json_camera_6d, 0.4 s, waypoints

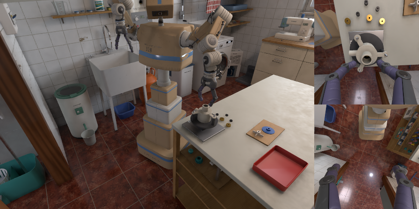R -225 -379 1178, 5 83 55, 80 30 -52, 126, tips 0 -74 146, 0 74 147. L 266 -18 942, 4 84 54, 55 44 -71, 49, tips 0 33 146, 0 -33 147. Base. Camera 702, -5 -84 -55
{"right": {"position": [-0.225, -0.379, 1.178], "rotation": [0.596, -0.465, 0.655, 0.802, 0.299, -0.518], "gripper": 0.126, "thumb": [0.000, -0.074, 0.146], "index": [0.000, 0.074, 0.147]}, "left": {"position": [0.266, -0.018, 0.942], "rotation": [0.835, -0.329, 0.440, 0.548, 0.436, -0.714], "gripper": 0.049, "thumb": [0.000, 0.033, 0.146], "index": [0.000, -0.033, 0.147]}, "base": [0.000, 0.000, 0.000]}

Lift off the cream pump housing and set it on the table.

{"right": {"position": [-0.225, -0.379, 1.178], "rotation": [0.596, -0.464, 0.655, 0.801, 0.297, -0.519], "gripper": 0.126, "thumb": [0.000, -0.074, 0.146], "index": [0.000, 0.074, 0.147]}, "left": {"position": [0.267, -0.011, 0.945], "rotation": [0.836, -0.328, 0.441, 0.548, 0.436, -0.714], "gripper": 0.046, "thumb": [0.000, 0.031, 0.146], "index": [0.000, -0.029, 0.147]}, "base": [0.000, 0.000, 0.000]}
